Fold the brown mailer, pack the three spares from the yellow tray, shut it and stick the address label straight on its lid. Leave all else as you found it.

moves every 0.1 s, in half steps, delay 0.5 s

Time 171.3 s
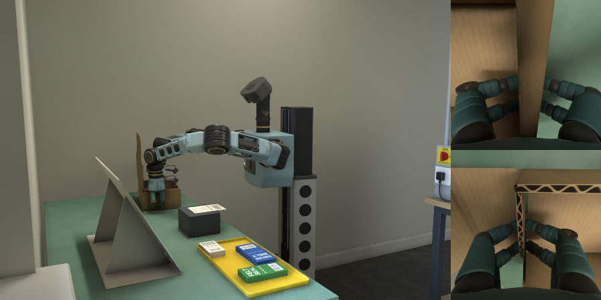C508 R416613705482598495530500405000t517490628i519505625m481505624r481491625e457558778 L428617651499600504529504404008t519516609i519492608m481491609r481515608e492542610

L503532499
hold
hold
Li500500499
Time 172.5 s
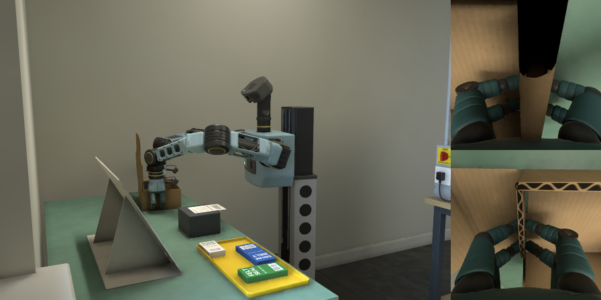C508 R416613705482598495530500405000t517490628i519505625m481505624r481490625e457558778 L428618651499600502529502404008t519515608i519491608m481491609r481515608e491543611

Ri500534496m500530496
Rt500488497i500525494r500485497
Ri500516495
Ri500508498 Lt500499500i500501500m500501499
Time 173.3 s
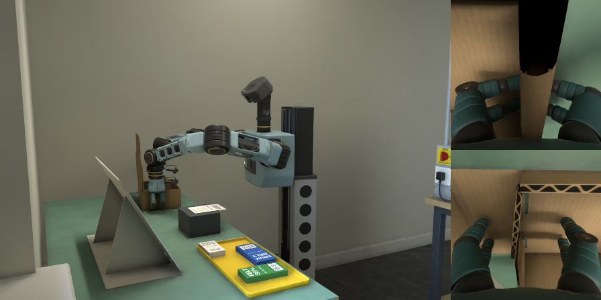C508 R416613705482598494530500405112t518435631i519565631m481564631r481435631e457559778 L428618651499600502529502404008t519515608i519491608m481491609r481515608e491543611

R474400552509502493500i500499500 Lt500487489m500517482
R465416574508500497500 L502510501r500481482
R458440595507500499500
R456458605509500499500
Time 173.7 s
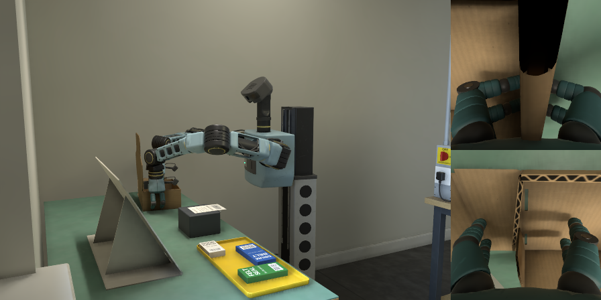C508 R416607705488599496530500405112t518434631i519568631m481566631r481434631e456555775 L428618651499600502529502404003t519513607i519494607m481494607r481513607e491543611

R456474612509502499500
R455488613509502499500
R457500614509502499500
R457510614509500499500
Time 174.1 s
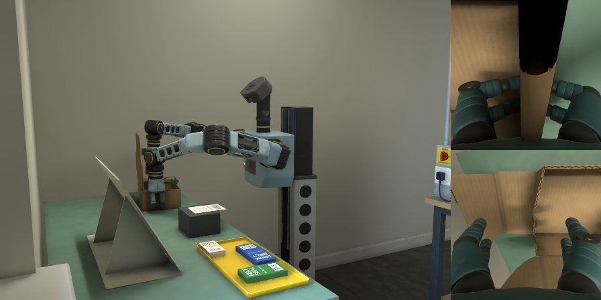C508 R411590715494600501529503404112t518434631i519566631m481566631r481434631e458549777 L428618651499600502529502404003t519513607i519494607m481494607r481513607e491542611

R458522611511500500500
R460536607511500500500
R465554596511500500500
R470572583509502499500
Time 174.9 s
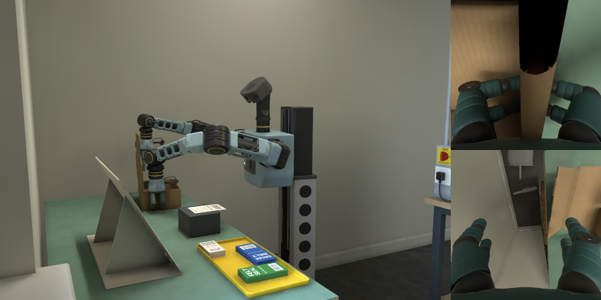C508 R396589753495599511529512405112t518434631i519566631m481566631r481434631e462551789 L428618651499600502529502404003t519513607i519494607m481494607r481513607e491542611

R521532433e487506475
R524514427502500501500e489498474
R521504433502500501500
R520502441502500501500
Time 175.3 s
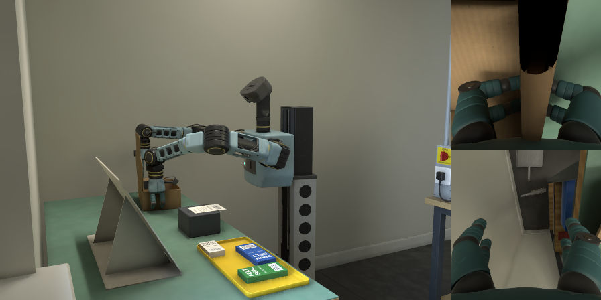C508 R393605762496599516528516405112t518434631i519566631m481566631r481434631e462557791 L428618651499600502529502404003t519513607i519494607m481494607r481513607e491542611

R515500454502500501500
R511500468
R506498481498500499500
R505494489492500499500
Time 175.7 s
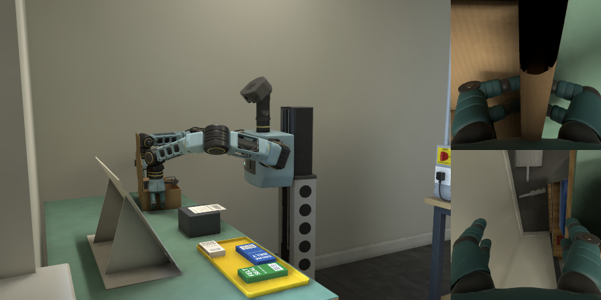C508 R397611751495598518528519406112t518434631i519566631m481566631r481434631e460557787 L428618651499600501529502404003t519513607i519494607m481494607r481513607e491542611

R503486493486500496500
R503476493481500494500i500501500
R505464489485500494500
R506452481i500503499m500503499
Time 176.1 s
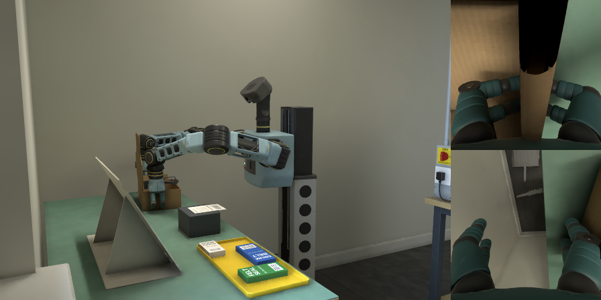C508 R399611744495598519528520406112t518434631i519566631m481566631r481434631e459557784 L428618651499600502529502404003t519513607i519494607m481494607r481513607e491542611

R510444470i500504499m500504499
R513440458m500505498
R518444447i500506498m500506498
R520452437i500506498
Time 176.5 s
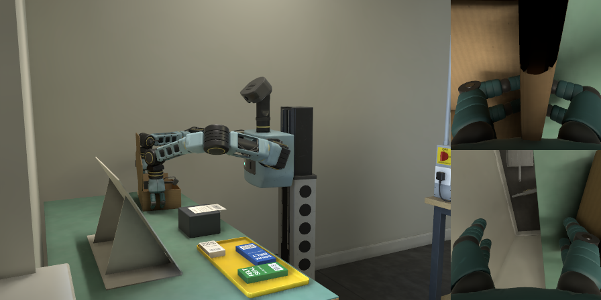C508 R399609742497599511528511405112t518434631i519563632m481563632r481434631e460557786 L428618651499600501529502404003t519513607i519494607m481494607r481513607e491542611

R521464433m500506497
R521478435498500499500i500506497
R511494468488500497500
R496512516474500494500
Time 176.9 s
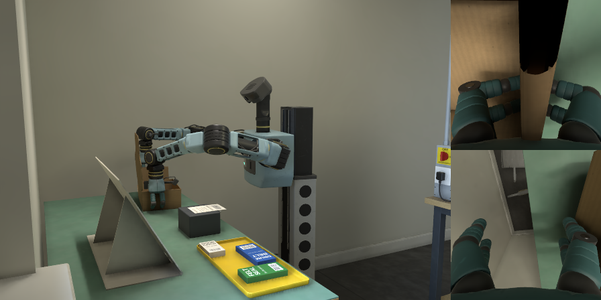C508 R401600737498600509529509405112t518434631i519563632m481563632r481434631e459553782 L428618651499600502529502404003t519513607i519494607m481494607r481513607e491542611

R480526563463500489500i500502499
R472534594456500486500m500499501
R469532606456500486500m500498501
R470528604456500486500i500499500
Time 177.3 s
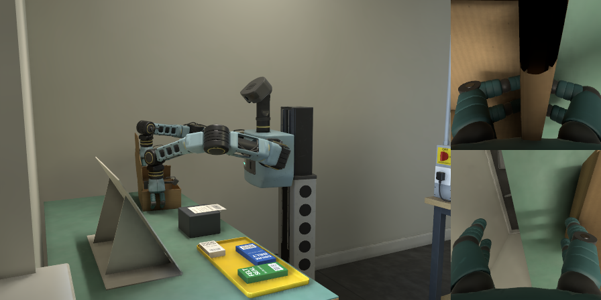C508 R404594726498600508529508405112t518434631i519567631m481567630r481434631e457551777 L428618651499600502529502404003t519513607i519494607m481494607r481513607e491542611

R477520577467500491500i500497501m500498501
R487510542
R496504514494500500500
hold
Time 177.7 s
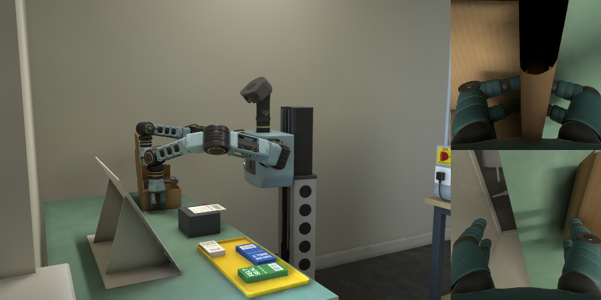C508 R401598736505599487529486405112t518434631i519569630m481569630r481434631e461557789 L428618651499600502529502404003t519513607i519494607m481494607r481513607e491542611

hold
R498500506494500498500t500502500i500496500m500497500r500503500
R495500513489500495500t500513500i500487500m500488500r500513500
R494502515485500494500i500487500m500488500
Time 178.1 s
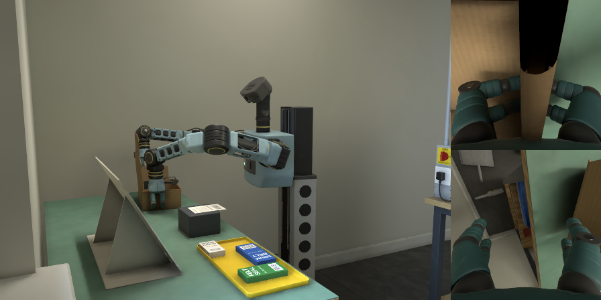C508 R398601748510595469527468409112t518434631i519567630m481567631r481434631e463560793 L428618651499600502529502404003t519513607i519494607m481494607r481513607e491542611

R496504514484500496500t500512500i500488500m500488500r500512500
R499506508484500496500t500512500i500488500m500489500r500511500
R500504504484500496500t500512495i500488496m500489499r500512497
R500504500484500496500t500512490i500488491m500489494r500512492
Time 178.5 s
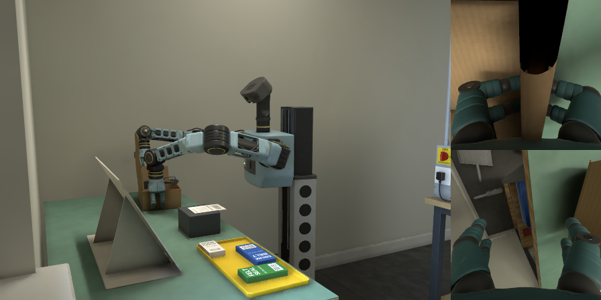C508 R397601749510594467527466410112t518435631i519565631m481565631r481435631e463560793 L428618651499600502529502404003t519513607i519494607m481494607r481513607e491543611

R502504496484500496500t500507491i500492492m500489488r500510490
R502504494484500496500t500504492i500494491m500493491r500506491
R503504493485500494500t500501500i500498500m500497498r500502499
R505504489485500494500t500505498i500492498m500494501r500507499
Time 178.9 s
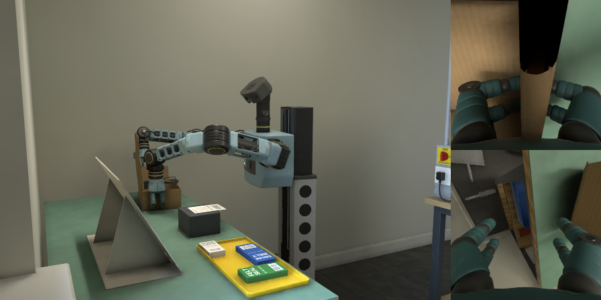C508 R397602751513590459526457414081t518452631i519550631m481550631r481450631e463562793 L428618651499600502529502404003t519513607i519494607m481494607r481513607e491542611

R505502487484500496500t500501499i500499498m500499497r500501498
R507502483483500495500t500503498i500495498m500495498r500505498
R506502481483502495500t500505499i500492498m500491497r500508498
R508504475483500495500t500498500i500502499m500502498r500498499
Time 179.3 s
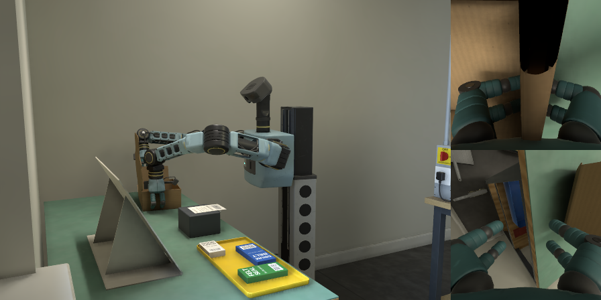C508 R397602750515585450525448418060t518462621i519539622m481539622r481462622e463564793 L428618651499600502529502404003t519513607i519494607m481494607r481513607e491543611

R510504472484500496500r500496499
R511506468484500496500m500506499
R513508462485500494500
R514508456483500495500
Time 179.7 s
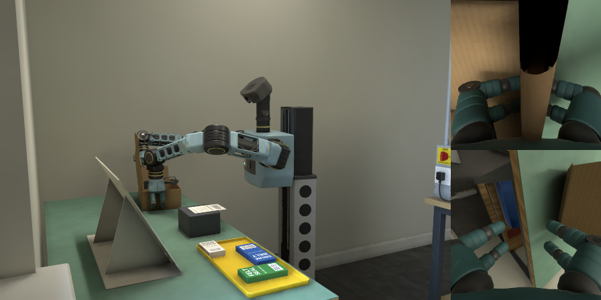C508 R398603748518580442523440424054t518465620i519535621m481535621r481465621e463566793 L428618651499600502529502404003t519513607i519494607m481494607r481513607e491543611

R517508449485500494500
R519504445488500497500
R521500439
R521496433
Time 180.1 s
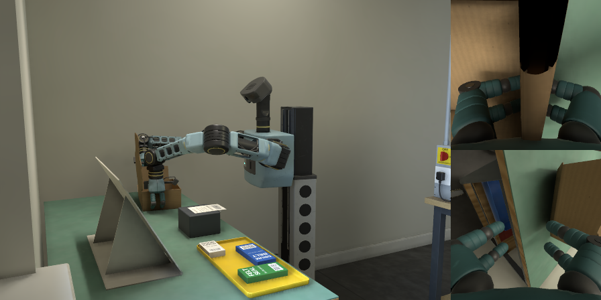C508 R399604743520573435521432430057t518463620i519536620m481537620r481463620e463568793 L428618651499600502529502404003t519513607i519494607m481494607r481513607e491542611

R524494426500500500500
R527490420502500501500e492496488
R527486418504500502500e491492485
R527484420508500501500e489486480
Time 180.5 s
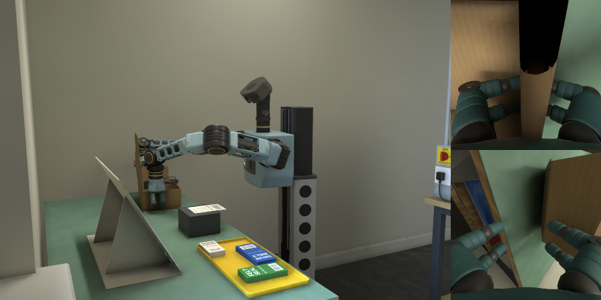C508 R402605734522567429519426436058t518463620i519537620m481537620r481463620e464571793 L428618651499600502529502404003t519513607i519494607m481494607r481513607e491542611

R526488422514500504500
R524490426516500504500
R522494431517500507500
R519496439517500505500
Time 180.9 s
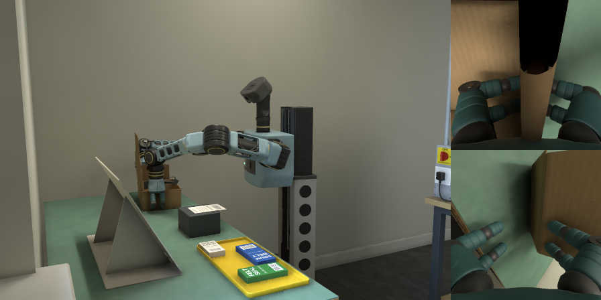C508 R406603721522567429520426436058t518463620i519537620m481537620r481463620e463570792 L428618651499600502529502404003t519513607i519494607m481494607r481513607e491542611

R517498449517500505500m500499500
R510498465
R505500483
hold
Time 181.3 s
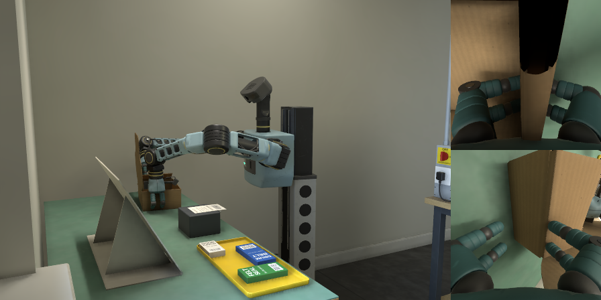C508 R410601708520573434521431430059t518463620i519538620m481538620r481463620e460568787 L428618651499600502529502404003t519513607i519494607m481494607r481513607e491542611

hold
hold
R502506496509500504500t500508494r500507494
R502514494519500506500
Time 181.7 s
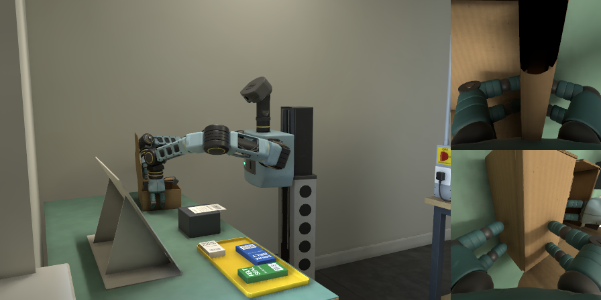C508 R412601700518579441522438425058t518463620i519537620m481537619r481463620e458566783 L428618651499600502529502404003t519513607i519494607m481494607r481513607e491542611

R503520493528500510500t500507494r500507494
R503522493532500511500t500498501r500503497
R502522494534500512500t500502500i500492498m500492498r500504500
R502524496535500510500
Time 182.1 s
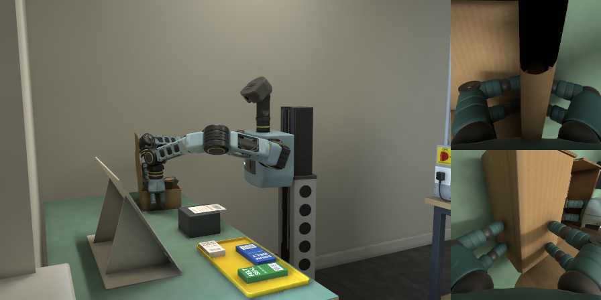C508 R412601700518579441522438425058t518463620i519537620m481537619r481463620e458566783 L428618651499600502529502404003t519513607i519494607m481494607r481513607e491542611

R500528500535500510500t500504499r500501502
R499528502533500509500i500497500m500497500
R500530504533500509500t500503499i500498499m500498499r500503499
R500528506535500510500t500503498r500504498
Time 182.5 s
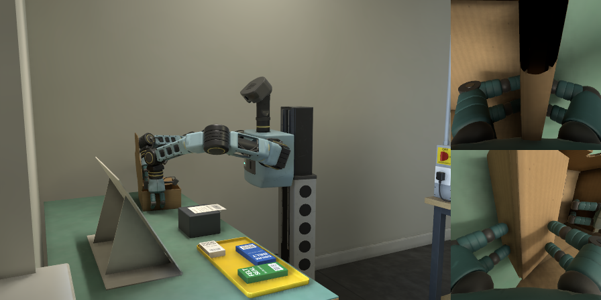C508 R412604700514588454525452416052t519469615i519537620m481537619r481470614e457562779 L428618651499600502529502404003t519513607i519494607m481494607r481513607e491542611

R499526508534500512500
R497524512532500511500i500499499m500498499r500503498
R495522511527500509500t500502499i500497498m500497498r500504498
R497522512521500507500t500502499i500496498m500496498r500503498
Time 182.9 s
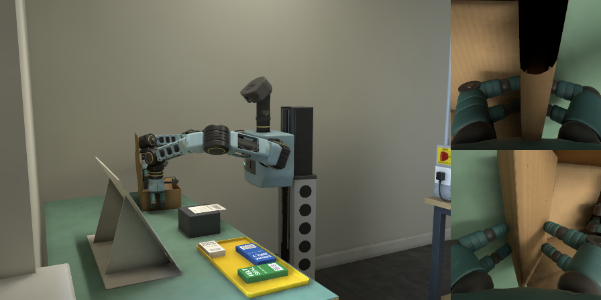C508 R412608700509596473528471408042t519472614i519530618m481530618r481471615e456560773 L428618651499600502529502404003t519513607i519494607m481494607r481513607e491542611

R498518510516500504500t500502499i500496498m500496498r500503498
R499512508t500501498i500496497m500497497r500502498
Rt500502497i500494495m500494495r500503497
Ri500494495m500494495r500503497
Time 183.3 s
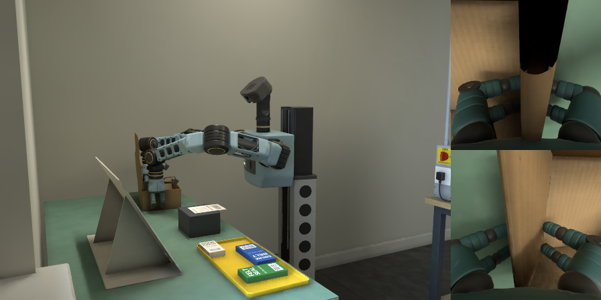C508 R411613702503600492529491405039t519474612i519529617m481529617r481475613e455558768 L428618651499600502529502404003t519513607i519494607m481494607r481513607e491542611

Rt500502498i500493496m500493496r500503498
Rt500502499r500503498
R501500503t500505497i500491493m500491494r500505496 L500500500500500500500
Ri500491493m500491493r500505496
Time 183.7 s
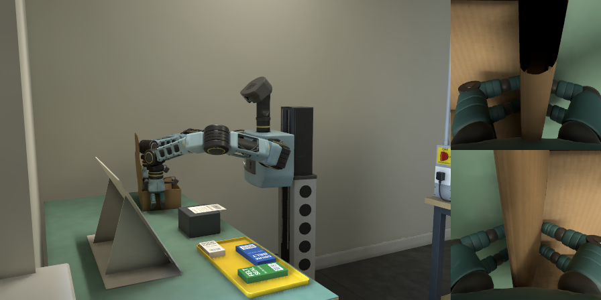C508 R411615703500600500529500404033t519476611i519526614m481526614r481478611e454558766 L428618651499600502529502404003t519513607i519494607m481494607r481513607e491542611

Rt500504497i500491493m500491493r500505496
R501496503t500503498r500505497 L503500499
Rt500503498i500492495m500492495r500506497
Rt500504498
